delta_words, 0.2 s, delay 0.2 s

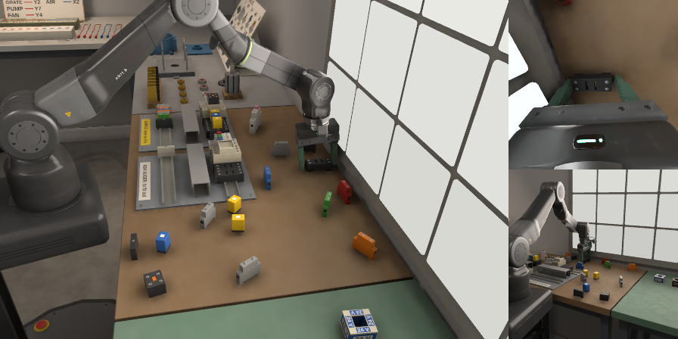R 195 619 1019, 13 99 2, -98 13 -13, 79. Base. Camera 1494, 2 54 84, 100 -3 0

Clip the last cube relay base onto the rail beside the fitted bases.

R left 10 down 3 near 1 tipnear 1 tipleft 7 close 1 B500500500
